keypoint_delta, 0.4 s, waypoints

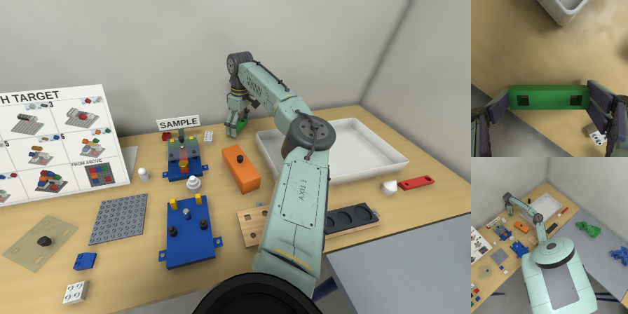R 13 456 643, -1 100 -1, -54 -1 -84, 103. Base. Camera 486, 0 70 71, 100 0 0

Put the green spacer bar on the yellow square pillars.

R494433484472500502528501497 B500500500
